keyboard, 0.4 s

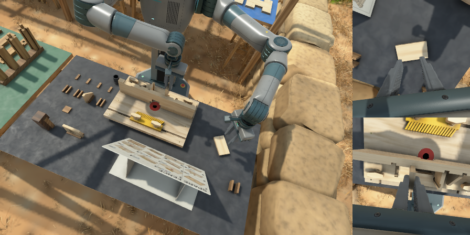R 58 753 579, 0 100 0, -94 0 34, 11. L 364 818 352, 0 100 0, -21 0 98, 40. Base. Camera 1748, 11 87 48, 99 -13 0

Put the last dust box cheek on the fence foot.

R> a1 f43 s1 x11
